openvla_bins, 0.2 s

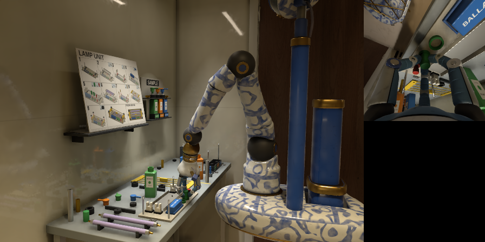R 17 297 1184, -10 96 27, -95 -17 26, 14, tips 0 -15 145, 14 9 146, -11 7 145. Base. Camera 430, 0 -100 -8

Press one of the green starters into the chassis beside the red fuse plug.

128 128 128 128 128 128 7 128 110 138 150 141 145 107 140 145 128 128 128
